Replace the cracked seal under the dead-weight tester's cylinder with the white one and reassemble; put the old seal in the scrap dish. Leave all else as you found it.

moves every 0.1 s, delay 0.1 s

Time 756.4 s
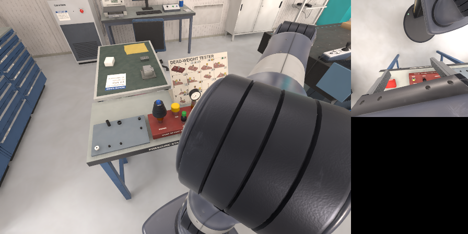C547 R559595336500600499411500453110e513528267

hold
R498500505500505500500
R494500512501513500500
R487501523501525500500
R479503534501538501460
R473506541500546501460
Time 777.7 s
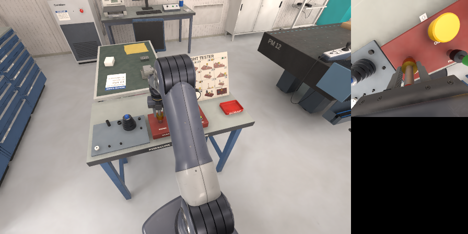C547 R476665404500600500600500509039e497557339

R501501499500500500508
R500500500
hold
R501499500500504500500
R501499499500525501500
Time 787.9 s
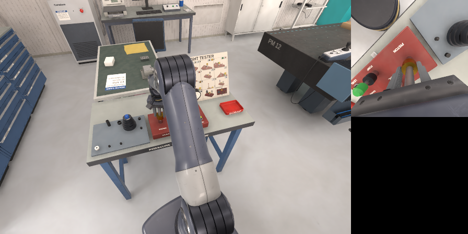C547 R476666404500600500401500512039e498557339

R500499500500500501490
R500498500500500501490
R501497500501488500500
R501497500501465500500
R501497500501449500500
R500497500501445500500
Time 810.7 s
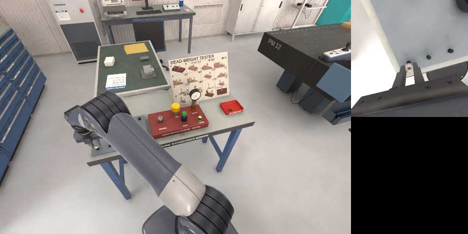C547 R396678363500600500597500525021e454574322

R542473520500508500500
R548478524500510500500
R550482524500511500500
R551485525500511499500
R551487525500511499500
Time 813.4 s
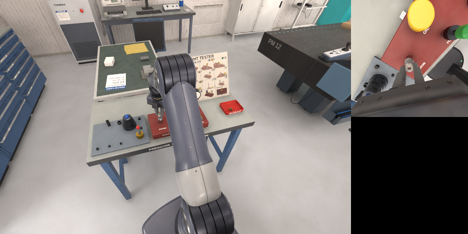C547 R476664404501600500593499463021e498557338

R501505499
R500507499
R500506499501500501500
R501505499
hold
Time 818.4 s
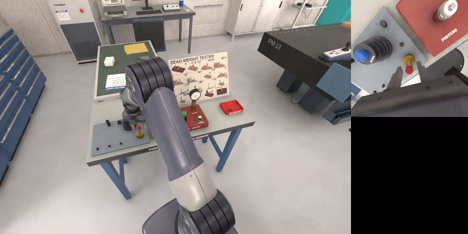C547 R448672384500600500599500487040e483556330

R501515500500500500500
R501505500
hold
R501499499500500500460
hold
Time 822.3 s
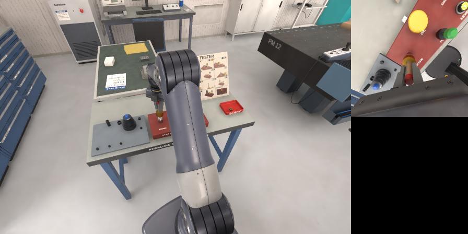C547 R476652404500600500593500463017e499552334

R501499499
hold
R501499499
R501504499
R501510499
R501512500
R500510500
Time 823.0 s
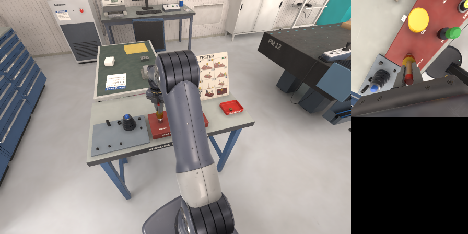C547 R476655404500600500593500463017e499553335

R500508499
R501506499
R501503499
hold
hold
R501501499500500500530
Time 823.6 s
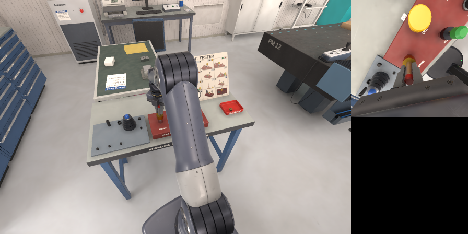C547 R476659404500600500593500463017e498555336

hold
hold
hold
hold
hold
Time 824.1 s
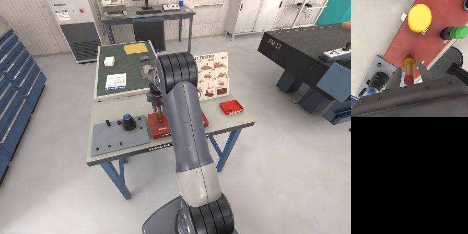C547 R476659404500600500593500463047e498555337

R500501499500497500500
R500504499500491500500
R501506499501486500500
R501507499501484500500
R501507499500484500500
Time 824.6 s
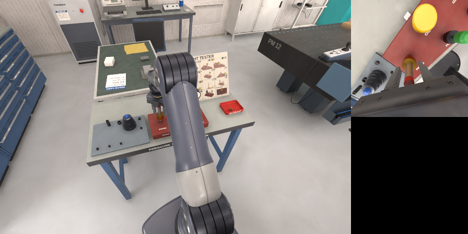C547 R476661404500600500597500474047e498555337

R500508499500483500500
R500507499500484500500
R500506499500485500500
R501504500501489500500
R501502500501495500500
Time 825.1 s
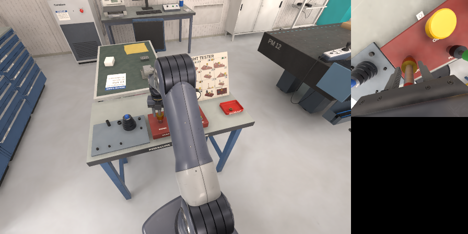C547 R476665404500600500600500504047e498557339

R501500499500499500500
hold
hold
R500499499500500500460
R500499499500500500460
R500499499500500500460
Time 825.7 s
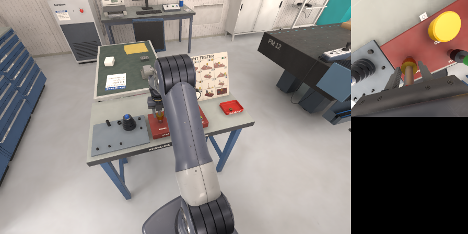C547 R476666404500600500600500509043e498557339

R500499499500500500490
R500499499500513500490
R500499499500537500490
R501499499500554501500
R501499499500559501500
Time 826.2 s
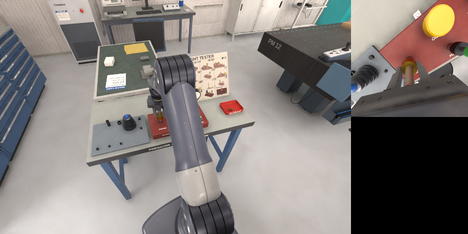C547 R476666404500600500599500483039e497557339

R501499499500561501500
R501499499500560501500
R502499499500560501500
R502499499500560502500
R502499498500560501500
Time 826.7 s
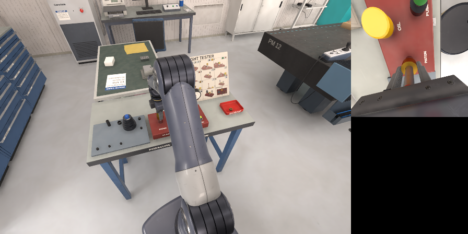C547 R476666404501600500529500404039e497558339

R502499498500561501500
R502499497500561501500
R502499497499560500500
R502499497499560500500
R502499496499560501500
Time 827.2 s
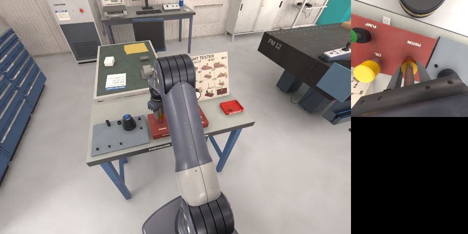C547 R476666404500600501426501433039e498557338

R502499496498560501500
R501498496498560501500
R501498496498560501500
R500498496499560502500
R501498498499560501500
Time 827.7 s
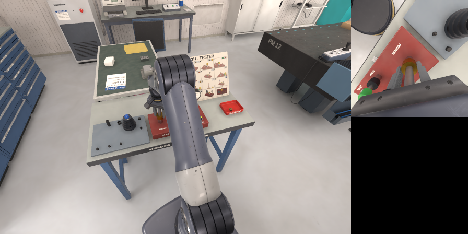C547 R476666404501600500407500537039e497557338

R501498498499561501500
R501498498500560501500
R501498498500560501500
R501498498500560502500
R501498498500561502500
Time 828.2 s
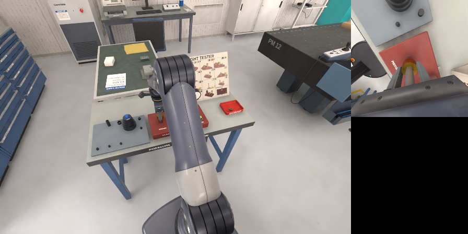C547 R476666404501600500493500600038e497558339

R501498498500560501500
R501498497500560501500
R501498497500547500500
R501498497499524500500
hold
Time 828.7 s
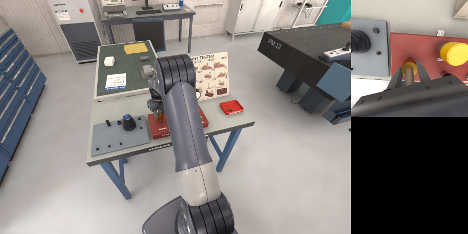C547 R476666404500600501583500556038e498557338

R501498497499501500500
hold
hold
R501498497499500500510
R501498497499500500509
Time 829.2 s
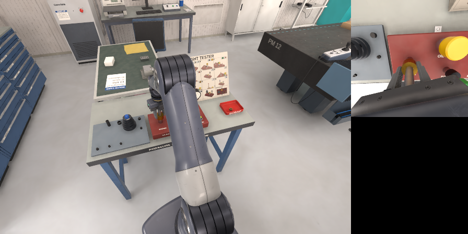C547 R476666404500600501586500551038e498557338

hold
hold
R500500500500486500500
R500499500500462500500
R501499499500446500500
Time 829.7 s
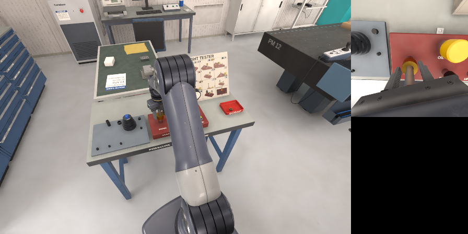C547 R476666404500600500578500563047e498557339

R501499499501440500500
R501499499501440500500
R501499499501440499500
R501499500500440499500
R500499499500440500500
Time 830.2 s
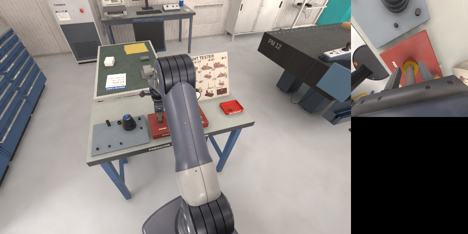C547 R476666404500600500478500598047e498557339

R500500499500440500500
R501499499501441500500
R501499500501441500500
R501499499500440499500
R500499499500440499500
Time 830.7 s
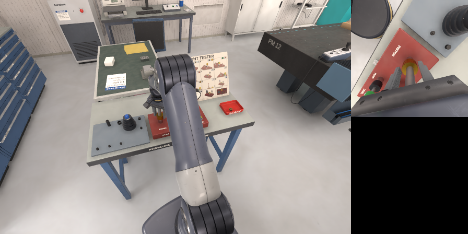C547 R476666404500600500403500523047e498557339

R500499499501440500500
R501499499501440500500
R501499499500440499500
R501500500500440499500
R500500500501440500500
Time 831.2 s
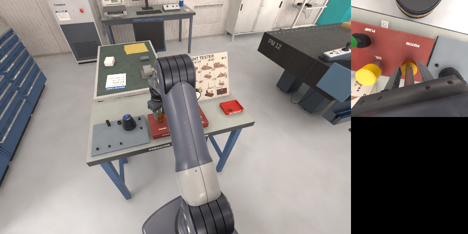C547 R476666404500600500438500422047e498557339

R501499499501441500500
R501499499500441499500
R501499499500440499500
R500499499501440500500
R500499499501440500500
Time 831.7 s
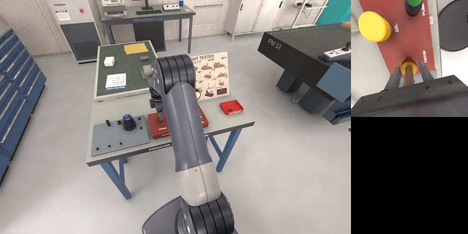C547 R476666404500600500544500410047e498557339

R501499499500441500500
R501499499500440499500
R501499500501440500500
R500499500501453500500
R501500499500477500500
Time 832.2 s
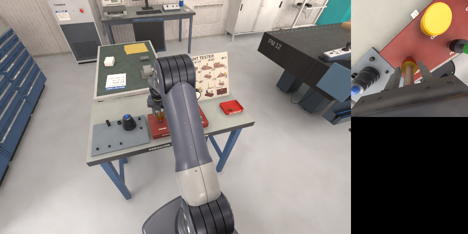C547 R476666404500600500600500498047e498557339

hold
hold
hold
R500499499500500500460
R500499499500500500460
R500499500500500500460
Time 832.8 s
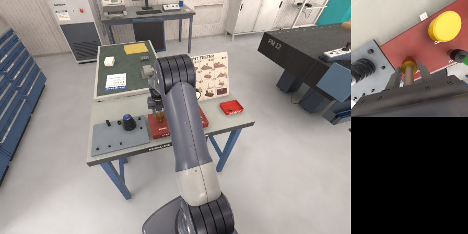C547 R476666404500600500600500509041e498557339

R500499500501500500490
R500499500501500500490
R500499500500500500490
R500499500500514500500
R500499500500537501500
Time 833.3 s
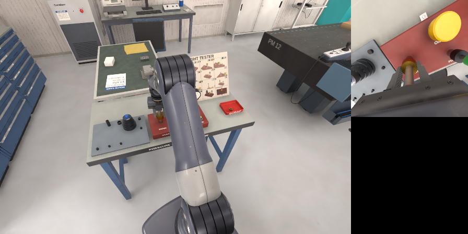C547 R476666404500600500600500506039e497557339

R501499500500554501500
R501499500500560501500
R501499499500560501500
R501499499500560501500
R502499499500560501500
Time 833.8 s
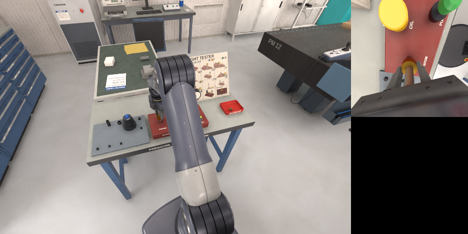C547 R476666404501600500558500419039e497557339

R502499499500560501500
R502499498500561501500
R502499498500561501500
R502499497500560501500
R502498497499560501500
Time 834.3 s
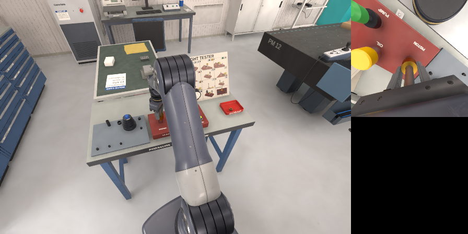C547 R476666404500600501452500412039e497558339

R502498497499560500500
R502498496498560501500
R502498496498560501500
R501498496499561501500
R501498496499561501500
